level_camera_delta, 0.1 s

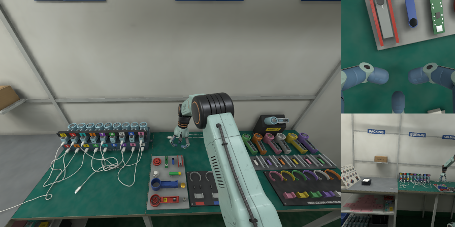R 56 676 566, -11 98 -18, -77 3 64, 29, tips 0 -22 132, 20 11 132, -19 11 132. Base. Camera 731, 0 59 81, 100 0 0

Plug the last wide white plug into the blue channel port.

R494486544503527526500i500500500m500500500 B500500500
